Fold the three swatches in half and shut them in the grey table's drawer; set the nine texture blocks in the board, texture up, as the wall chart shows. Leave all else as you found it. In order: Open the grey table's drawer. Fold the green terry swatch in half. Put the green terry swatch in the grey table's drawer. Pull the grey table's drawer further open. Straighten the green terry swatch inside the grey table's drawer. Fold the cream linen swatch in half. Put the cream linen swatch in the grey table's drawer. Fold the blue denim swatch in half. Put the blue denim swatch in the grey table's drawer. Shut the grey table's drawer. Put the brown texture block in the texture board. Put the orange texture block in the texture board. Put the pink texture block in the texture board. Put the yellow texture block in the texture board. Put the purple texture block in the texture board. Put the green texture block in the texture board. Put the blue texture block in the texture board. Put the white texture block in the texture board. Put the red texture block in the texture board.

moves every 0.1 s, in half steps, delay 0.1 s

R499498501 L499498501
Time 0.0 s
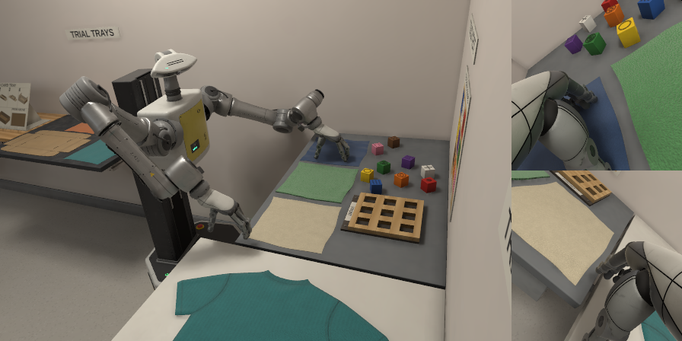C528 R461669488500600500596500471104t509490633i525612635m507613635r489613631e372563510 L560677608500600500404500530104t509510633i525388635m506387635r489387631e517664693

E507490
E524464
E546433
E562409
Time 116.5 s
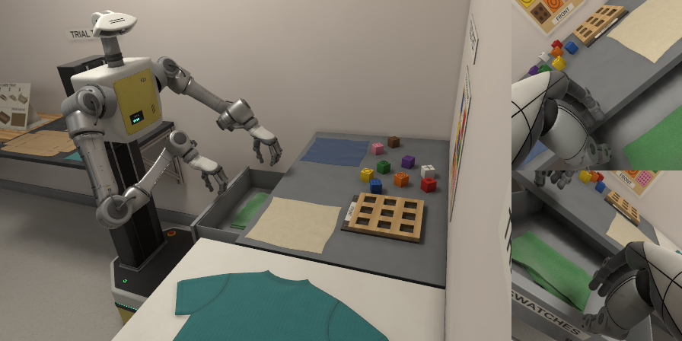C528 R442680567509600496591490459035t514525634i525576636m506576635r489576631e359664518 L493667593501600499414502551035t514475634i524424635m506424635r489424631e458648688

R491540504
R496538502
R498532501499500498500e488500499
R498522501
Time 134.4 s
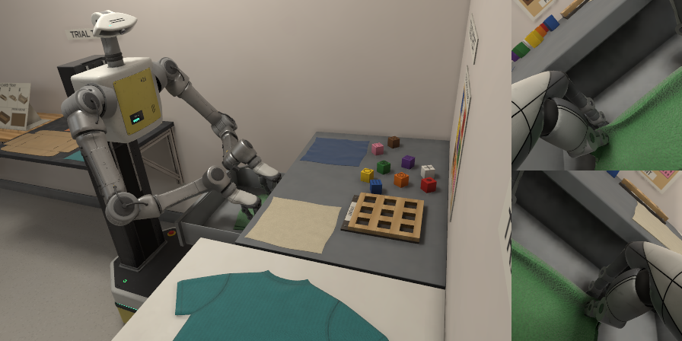C528 R478707548513599496593487467002t517540635i525557636m504558637r489552632e368662519 L496707590511599493413513548000t517460635i526444636m503443637r489448632e442662691

Rt505540480 Lt505461480
Rt505540480 Lt505461480
Rt505540480 Lt505461480
Rt505540480 L498498501t505461480
Rt505540480 Lt505461480
Rt505540480 Lt505461480
R499500498t505540480 Lt505461480
Rt505540480 Lt505461480
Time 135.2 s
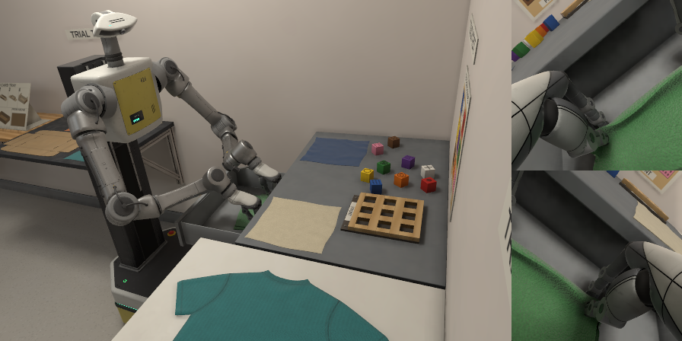C528 R478708548513599496593487467002t517540635i525557636m504558637r489552632e368662519 L496708590512599493414513548000t517459635i526444636m503443637r489448632e442662691

Rt505540480 Lt505461480
Rt505540480 Lt505461480
Rt505540480 Lt505461480
Rt505540480 Lt505461480
Rt504532486i496483492m502490494r499504500 Lt504469486i495517492m503510494r500496500
R500498500t500510495i499503499m502504497r499514500 L500498500t500491495i498500497m503496497r500487501
Rt498490499i500510498m502511497r500519501 L502498499t498510500i502486500m502487500r500476502
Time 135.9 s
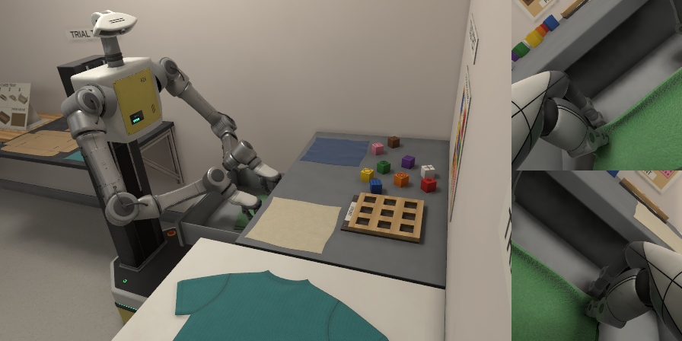C528 R478708548513599496593487467003t517540635i523559636m506559637r489554632e368662519 L496708590512599493414513549001t517459634i520441637m505442636r489446632e442662691

R501498497t498485500i501514499m500513499r500518500 L504498500t497516500i504484499m502484499r500485499
Rt497484501i501515499m500513500r500509499 Lt497518501i503485499m501486499r500492498
R502498499t499493500i501508500m500507500r500505499 L500498500t499509500i501493499m501493499r500496499
Ri500502500m500502500 Lt500502500i500499500m500499500r500497500
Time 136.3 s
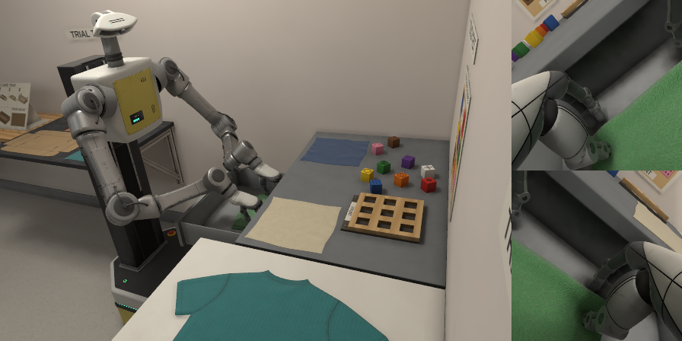C528 R478708548513599496593487467034t514526634i525576635m506576635r488574631e368662519 L497708590512599493414513548035t514475634i525423635m507424635r489426631e442662690

Rt500501500i500499500 Li499502500
Ri500499500
Li500501500
Rt500503500r500498500 Lt500499500
Rt500507499i500497500m500498500r500495500 L500498500
R498498501t501508498i499496499
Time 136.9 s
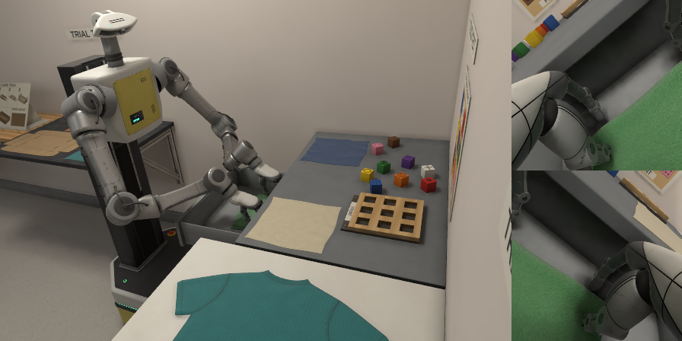C528 R478708548513599496593487467032t515527634i525575635m506575635r488575631e368662519 L497708590512599493414513548033t514474634i525425635m507425635r489425631e442662690

Rt500505499m500498500r500496500
Rt500501500i500499500
Rt499498501i500501501
Rr500499500
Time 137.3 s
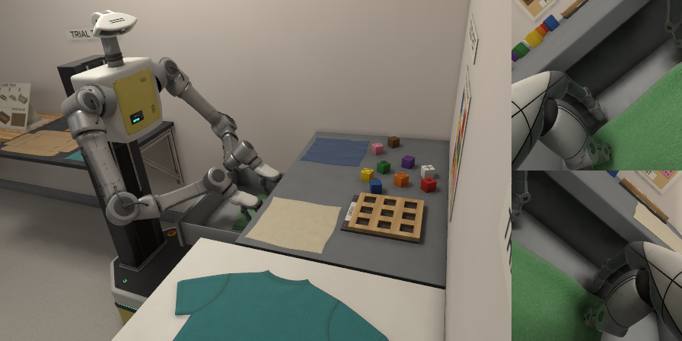C528 R478708548513599496593486467024t516533633i524572635m506573635r489569631e368662519 L497708590512599493414513548033t515474634i525425635m507425635r489425631e442662690

R498494501499500498500r500499500 L498494501
R496488502m500499500r500498500 L496488502499500498500
R496480502499500498500t500499500 L496480500498500496500
R495476504498500496500t499495500i501502500m500502500r500507500 L494476501498500496500
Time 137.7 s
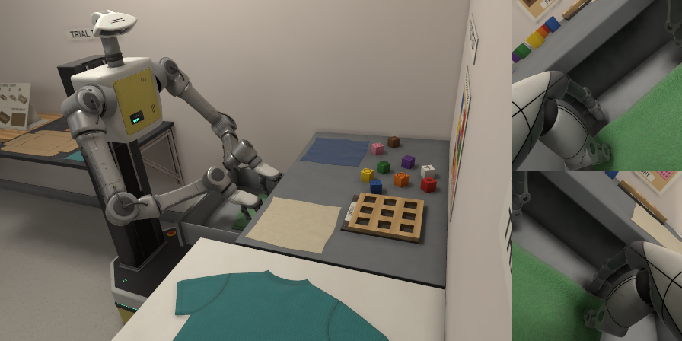C528 R478706548514599495593485467025t515531634i524573635m506572635r489568631e368661519 L497706590513599493414515548032t515474634i525425635m507425635r489425631e442662691

R494472505e502494490 L493474503
R492472506 L491472504
R490474507501500502500 L487476506501500502500
R484482507501500506500 L484482507504500505500
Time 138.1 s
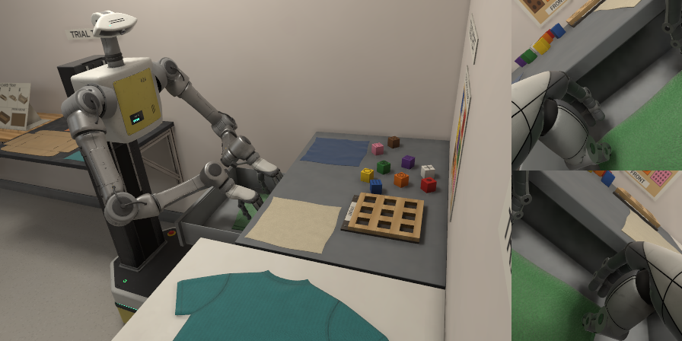C528 R477701549515599495593484467032t515527634i525575635m506574635r489575631e368661518 L496701590513599492414515548032t515474634i525425635m507425635r489425631e443662691

R482488508502500510500 L482488508505500506500
R482490508504500509500 L483490506506500508500
R485492507504500509500 L485492505504500509500
R485496507502500508500 L486494504503500507500
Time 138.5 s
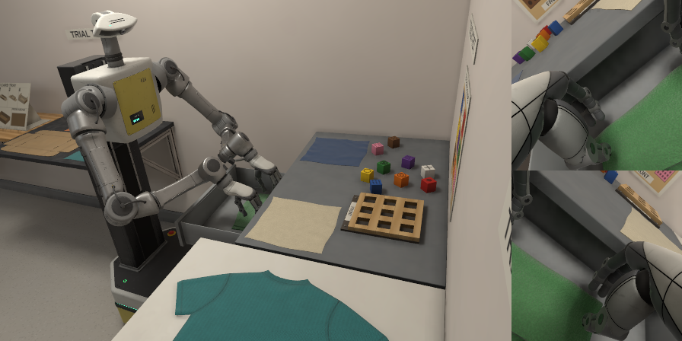C528 R473699550509600497594490467032t515527634i525575635m506575635r489575631e368660517 L492699592508600496413509549032t515474634i525425635m507425635r489425631e443661692

R489496505501500506500 L489496505502500505500
R493496503 L491496504
R496496502501500502500 L495496502503500501500
hold
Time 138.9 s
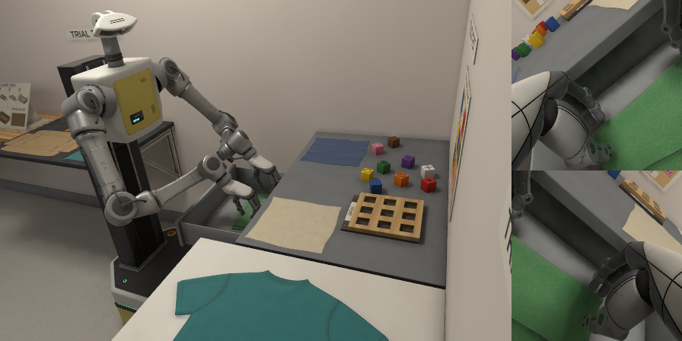C528 R472698551506600498594494467032t515527634i525575635m506575635r489575631e368660517 L490698593505600497413506549032t515474634i525425635m507425635r489425631e444661692

L500498500500500500500
hold
L498498501
R496502502 L496502502e504494500
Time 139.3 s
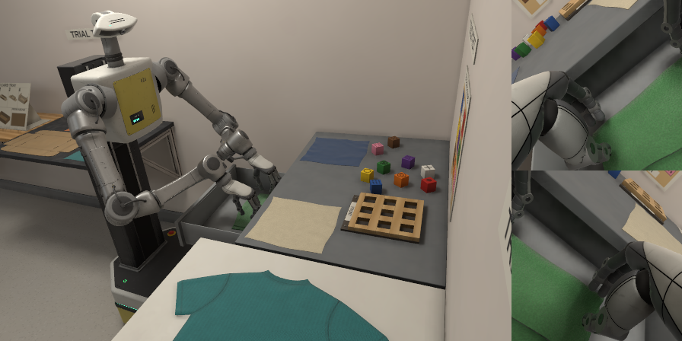C528 R471698551505600498594494467032t515527634i525575635m506575635r489575631e368660517 L490698593505600498413505549032t515474634i525425635m507425635r489425631e444661692

R496506502 L496506500
R495512502501500502500 L496510500501500502500
R495514504 L494514501
R494518505501500502500 L492518502501500502500
